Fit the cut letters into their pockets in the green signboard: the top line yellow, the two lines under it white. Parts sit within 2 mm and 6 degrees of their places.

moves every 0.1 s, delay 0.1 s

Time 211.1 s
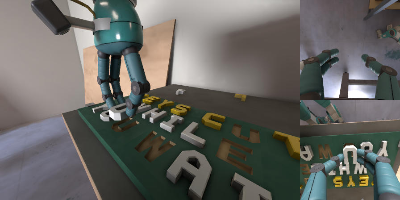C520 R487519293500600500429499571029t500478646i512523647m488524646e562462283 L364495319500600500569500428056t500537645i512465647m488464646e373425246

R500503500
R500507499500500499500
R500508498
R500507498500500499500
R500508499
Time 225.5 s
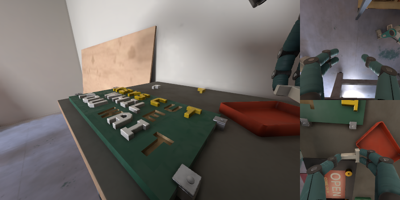C520 R546507283501600500562500579042t500471645i512530647m488530647e619456253 L364495317500600500571500429056t500537645i512465647m488464646e376426244

R429504500500505501500
R430509497500505501500
R436516495500505501500
R446521495500504501500
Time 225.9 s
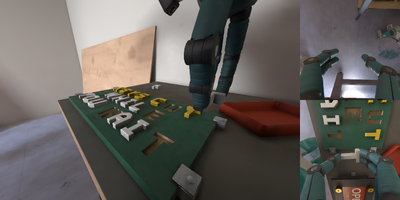C520 R516510282501600499567500574042t500471645i512530647m488530647e594456275 L364495317500600500571500429056t500537645i512465647m488464646e376426244

R465521496
R482518497501501501500
R494511499
R499503500
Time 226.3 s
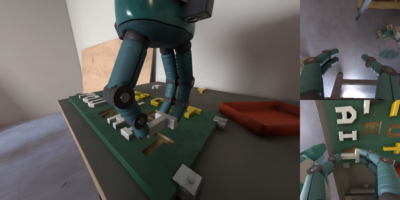C520 R503519280501600500570499572042t500471645i512530647m488530647e578461282 L364495317500600500571500429056t500537645i512465647m488464646e376426244

R500500500
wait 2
R500503500
R499507499499500500500
R498508499e498502501
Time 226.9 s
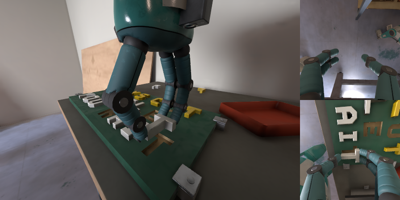C520 R503520280500600500570500572042t500471645i512530647m488530647e578462282 L364495317500600500571500429056t500537645i512465647m488464646e376426244

R499507500
R500507500
R500508499
R500507500
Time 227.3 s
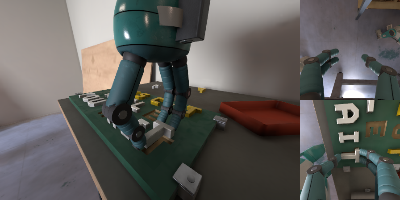C520 R502522280501600499570500572042t500471645i512530647m488530647e578463282 L364495317500600500571500429056t500537645i512465647m488464646e376426244

R500505500
R500504500
R500503500
hold
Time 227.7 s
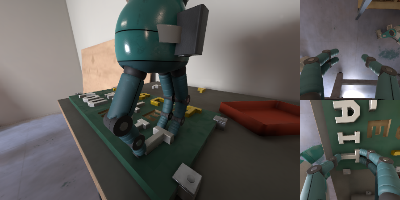C520 R502525280501600499570500572042t500471645i512530647m488530647e578464283 L364495317500600500571500429056t500537645i512465647m488464646e376426244

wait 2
R500501500t500507499i500494499m500494499
R500500500t500501500i500499500m500499500
R500498500t500498500i500502500m500502500
R500497500t500498500i500503500m500503500
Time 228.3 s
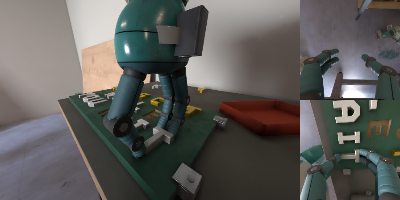C520 R502525280501600500570500572043t500470646i512530647m488530647e577464283 L364495317500600500571500429056t500537645i512465647m488464646e376426244

R500495500t500497500i500504500m500504500
R500493500t500497500
R500493500t500497500i500502500m500502500
R500495500
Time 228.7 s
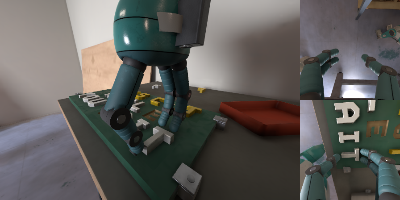C520 R502523280500600499570500572051t500466646i512534647m488534647e578463283 L364495317500600500571500429056t500537645i512465647m488464646e376426244

R500497500
hold
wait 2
R500499500t500509500i500491500m500491500
Rt500512500i500488500m500488500
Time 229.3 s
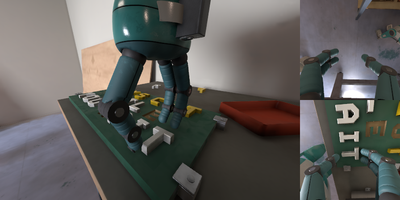C520 R502521280500600499570500572052t500465646i512534647m488534647e578462282 L364495317500600500571500429056t500537645i512465647m488464646e376426244

R500499501t500513500i500488500m500488500
R501499501t500503499i500498499m500497499
Rt500511497i500491498m500491498
Rt500503499i500498499m500498499
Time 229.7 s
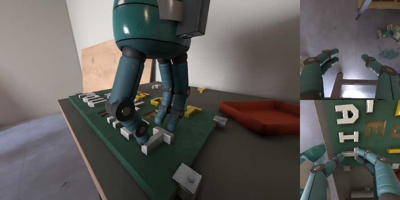C520 R502521280500600499570500572029t500477646i512523647m488523647e578462282 L364495317500600500571500429056t500537645i512465647m488464646e376426244

R500500500501499500500t500511497i500491498m500491498
Rt500499501i500499501m500499501
Rt500504499i500497500m500497500
R501501500t500511497i500492498m500492498
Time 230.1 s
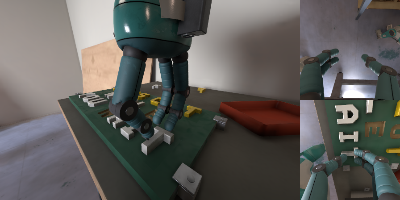C520 R502521280500600500569500572015t500485643i512517645m488517645e578462282 L364495317500600500571500429056t500537645i512465647m488464646e376426244

Rt500497502i500501501m500501501
R500502500
R500503500t500491503
R500505500
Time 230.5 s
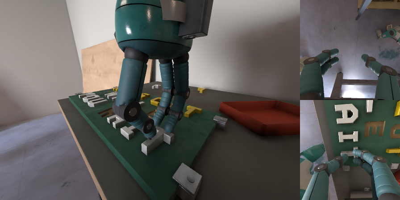C520 R503521280500600500569499572015t500485645i512516646m488516646e578462282 L364495317500600500571500429056t500537645i512465647m488464646e376426244

R500510500
R500514499
R500515499
R500516500t500499501
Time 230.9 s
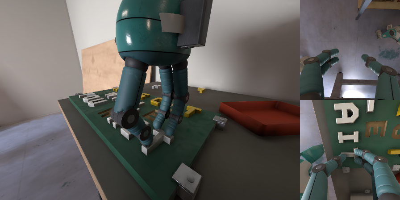C520 R503523280500600501569499572020t500482645i512518646m488518646e578463282 L364495317500600500571500429056t500537645i512465647m488464646e376426244

R500510500t500499501
R501503500t500502500i500498500m500498500
R501502500t500506498i500495499m500496499
Rt500507498i500494499m500495499
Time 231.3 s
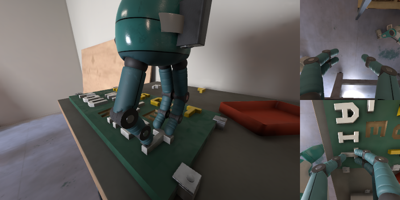C520 R503523281500600500569499572020t500482645i512519646m488518646e578463283 L364495317500600500571500429056t500537645i512465647m488464646e376426244

Rt500504499i500496499
R499501499t500494502i500503501m500503501
R499499499t500490502i500509502m500508502
R500488500t500481502i500519502m500519502
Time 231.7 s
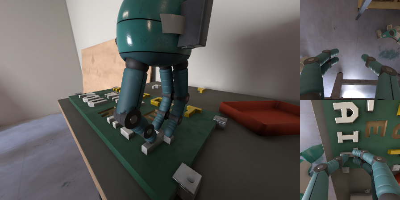C520 R503523280501600500569499572011t500487644i512514645m488515645e578463282 L364495317500600500571500429056t500537645i512465647m488464646e376426244

R503476501t500474501i500526501m500525501
R513470503t500482500i500518500m500517500
R526471504500501500500t500491500i500508499m500508499
R544477506
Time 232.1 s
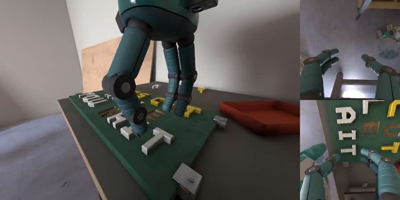C520 R505515281500600500569499572058t500462646i512537647m488537647e580458281 L364495317500600500571500429056t500537645i512465647m488464646e376426244

R558485507500502500500e554491472
R566493505
R568498503500502499500
R569501500499502499500
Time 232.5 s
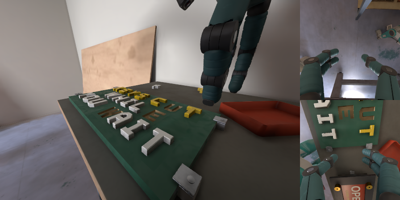C520 R528507283500600501571500571060t500461646i512538646m488538646e602455270 L364495317500600500571500429056t500537645i512465647m488464646e376426244

R569500497500502499500
R569500494500502499500
R568500491500502499500
R567500488499502499500
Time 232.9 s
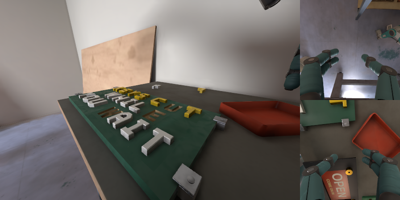C520 R558507283500600500573500568060t500461646i512538646m488538646e624456246 L364495317500600500571500429056t500537645i512465647m488464646e376426244

R567500486499502499500e522489434
R566500483500502499500e514484433
R566500480500502499500
R565500478
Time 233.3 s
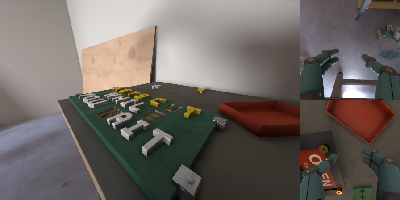C520 R587508277500600500575500566060t500461646i512538646m488538646e634452217 L364495317500600500571500429056t500537645i512465647m488464646e376426244

R564499475499502500500
R562499472
R561500470500502499500
R560500468
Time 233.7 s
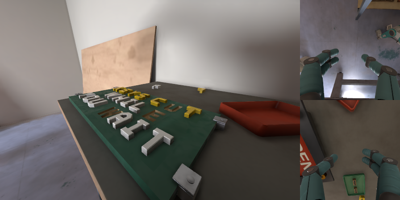C520 R615507266500600500577501564060t500461646i512538646m488538646e632445193 L364495317500600500571500429056t500537645i512465647m488464646e376426244

R559499466500501499500
R557499463500502500500
R555500461500502500500e488492476
R553500458
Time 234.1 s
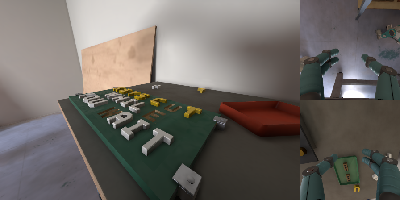C520 R638507253500600500578500562060t500461646i512538646m488538646e626438178 L364495317500600500571500429056t500537645i512465647m488464646e376426244

R552500456499501499500
R550500453499502499500
R548500452500502500500
R545505449500502500500
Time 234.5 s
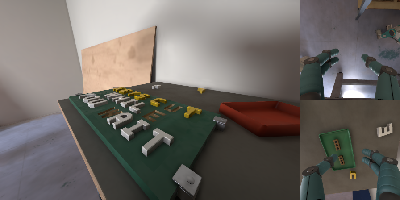C520 R664508232500600500580500560060t500461646i512538646m488538646e622436170 L364495317500600500571500429056t500537645i512465647m488464646e376426244

R542512448500502500500
R536519452e502507498
R530523459500501499500
R519523473
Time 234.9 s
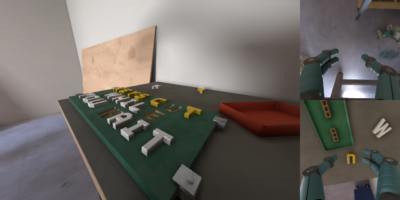C520 R682513210500600500582500557060t500461646i512538646m488538646e621437169 L364495317500600500571500429056t500537645i512465647m488464646e376426244

R509518486
R503510495
hold
hold
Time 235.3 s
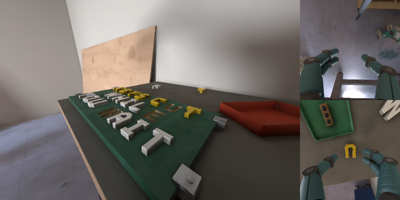C520 R688520202500600500582499557060t500461646i512538646m488538646e623439170 L364495317500600500571500429056t500537645i512465647m488464646e376426244

hold
hold
R500506499t500505500i500495500m500495500
R501511499500501501500
R502515499t500505500
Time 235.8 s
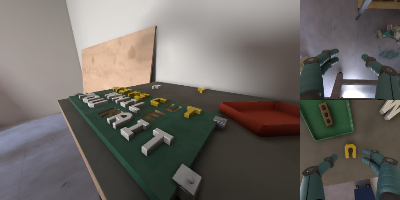C520 R688521201501600500582499557059t500461646i512537646m488537646e623439170 L364495317500600500571500429056t500537645i512465647m488464646e376426244

R502515499t500505500i500495500m500495500
R501513499t500505500i500495500m500495500
R500510500t500505500i500495500
R500507500t500505500i500495500m500495500
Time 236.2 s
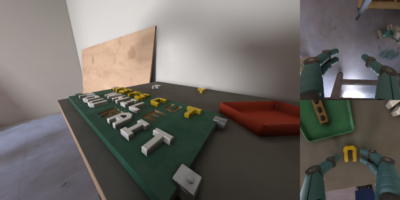C520 R688526201500600500583500556048t500467646i512532646m488532646e625440172 L364495317500600500571500429056t500537645i512465647m488464646e376426244

R500504500t500505500i500495500m500495500
R500502500t500505500i500495500
Rt500505500i500495500m500496500
Rt500505500i500495500m500496500
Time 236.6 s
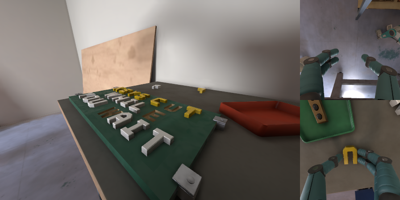C520 R688529201500600500583500556035t500474646i512526646m488526646e625441173 L364495317500600500571500429056t500537645i512465647m488464646e376426244

Rt500503500i500495500m500496500
Rt500503499i500499500m500499500
Rt500508498i500495499m500496499
R500498500t500513495i500492497m500492497
R500486500t500514495i500490497m500490497
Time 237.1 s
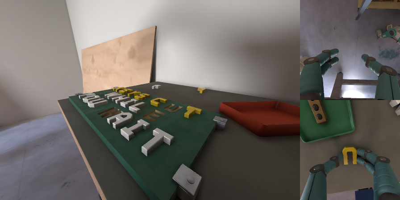C520 R688529201500600500583500556031t500476646i512524647m488524647e625441173 L364495317500600500571500429056t500537645i512465647m488464646e376426244

R498472502499499500500t500514495i500489496m500489497
R491465508499497500500
R482465516500494500500
R470468526500490500500i500489497
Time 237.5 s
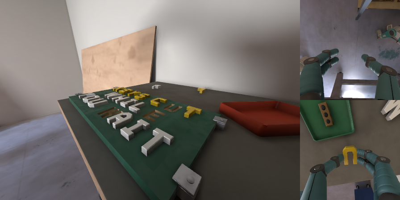C520 R687519203500600499582500558029t500478645i512523646m488524646e623438170 L364495317500600500571500429056t500537645i512465647m488464646e376426244

R459474535500487500500e489492487
R452483541500484500500e492496491
R450491543500483500500e496498496
R448498542500484501500
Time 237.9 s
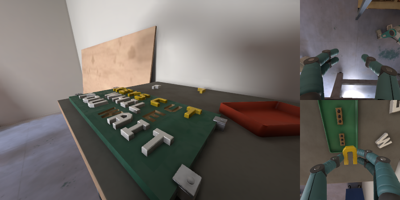C520 R670508217501600500569500572029t500478645i512523646m488524646e618435165 L364495317500600500571500429056t500537645i512465647m488464646e376426244

R448500542500484501500
R448501541500483501500
R447501541500483501500
R447500540500484501500
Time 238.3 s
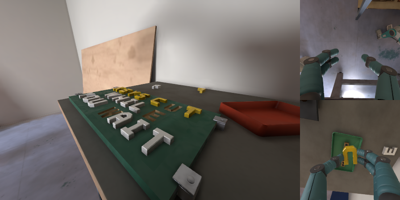C520 R648507235501600499549500587029t500478645i512523646m488524646e619434167 L364495317500600500571500429056t500537645i512465647m488464646e376426244

R447501539500484500500
R446501538501483500500
R446500538501483501500
R446500538500484501500
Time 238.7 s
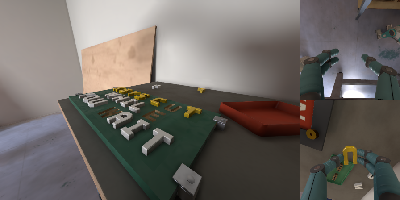C520 R624507252501600499526500597029t500478645i512523646m488524646e626438178 L364495317500600500571500429056t500537645i512465647m488464646e376426244

R445501537500484501500
R444501537500484501500e513521562
R444500536500483501500e506518567
R444499535501483500500
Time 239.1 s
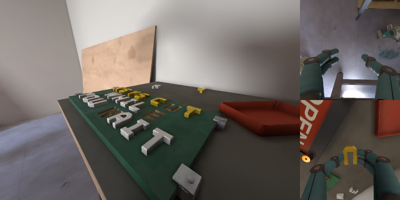C520 R600507268500600499502501600029t500478645i512523646m488524646e634448202 L364495317500600500571500429056t500537645i512465647m488464646e376426244

R443501535501484501500
R442501535500484501500
R442500534500483501500
R441500533500483501500e467507565
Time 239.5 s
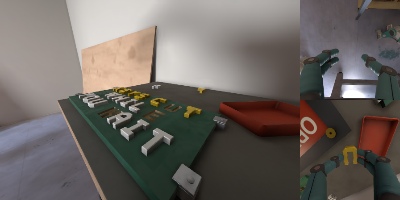C520 R575507283501600500477501597029t500478645i512523646m488524646e630456233 L364495317500600500571500429056t500537645i512465647m488464646e376426244

R441500532500483501500
R441500531501483500500
R440501531501484500500
R440505530500484501500
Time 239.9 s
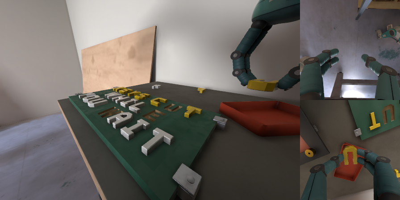C520 R549507297501600500453501588029t500478645i512523646m488524646e614458260 L364495317500600500571500429056t500537645i512465647m488464646e376426244

R441511529500484501500
R447517525501485501500e452507529
R456522521501488501500
R472521514501492501500
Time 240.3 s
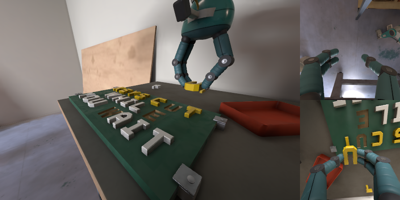C520 R527510308501600499436501577029t500478645i512523646m488524646e592461277 L364495317500600500571500429056t500537645i512465647m488464646e376426244

R486518506500496501500
R495509502
R499503500501499500500
hold
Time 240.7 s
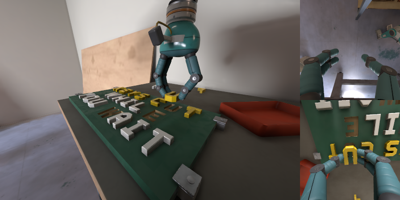C520 R516519313500600499428501570029t500478645i512523646m488524646e584465280 L364495317500600500571500429056t500537645i512465647m488464646e376426244

hold
hold
R500504500501501501500
R500508500
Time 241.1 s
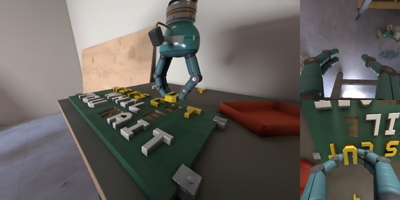C520 R516519313501600500428500569029t500478645i512523646m488524646e584465280 L364495317500600500571500429056t500537645i512465647m488464646e376426244

R501509499501501500500
R501508499
R501508500501500500500
R500508500
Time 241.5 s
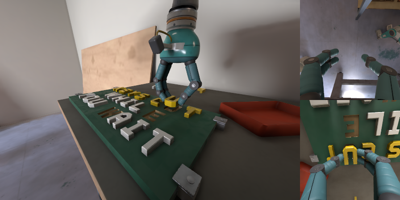C520 R516522313500600502429499570029t500478645i512523646m488524646e585467280 L364495317500600500571500429056t500537645i512465647m488464646e376426244

R500507500
R500506500
R500504500
R500505500
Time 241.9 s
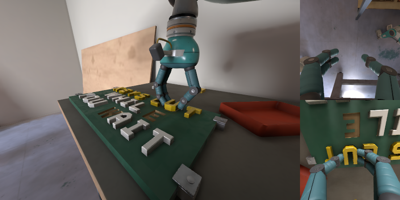C520 R516525313500600502428498570029t500478645i512523646m488524646e585469280 L364495317500600500571500429056t500537645i512465647m488464646e376426244

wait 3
R500502499500501500500
R499501499500502500500
R499502499
R500503500500501500500
